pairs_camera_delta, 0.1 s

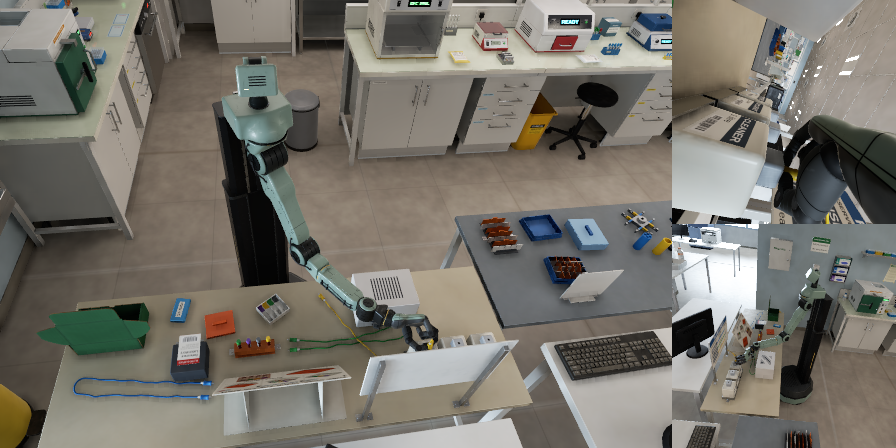R 334 437 1508, 51 77 -38, 86 -48 16, 0, tips 19 42 128, 26 69 131, 8 54 76, -14 52 68. Base. Camera 1571, 6 -66 -75

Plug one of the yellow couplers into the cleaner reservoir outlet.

position x=+1 y=+6 z=+6 rotation rx=-1.1 ry=-1.8 rz=+1.5 grip=-1 thumb thumb_x=+5 thumb_y=+15 thumb_z=-8 index index_x=+2 index_y=-17 index_z=-10 middle middle_x=+0 middle_y=+0 middle_z=+0 ring ring_x=+0 ring_y=+0 ring_z=+0 | base forward=+0 left=+0 turn_left=+0.0
